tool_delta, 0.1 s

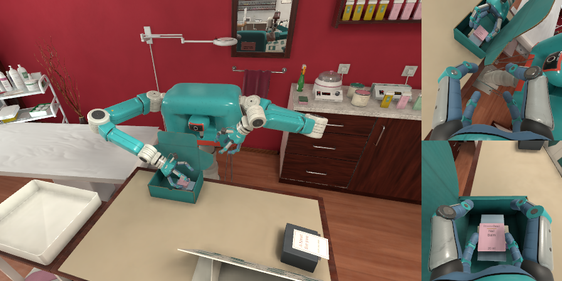R -148 725 765, 79 59 -18, -57 58 -58, 78, tips 0 -49 123, 49 0 123, 0 43 123, -43 0 123. L 35 567 797, -59 78 20, -75 -62 24, 66, tips 0 40 123, 39 0 123, 0 -39 123, -40 0 123. Base. Camera 817, -2 56 83, 100 4 0

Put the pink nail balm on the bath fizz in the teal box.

R500500500500500500502t500500500i500500500m500502500r499500500 L500500500500500500501t500499500i500500500m500500500r499500500 B500500500
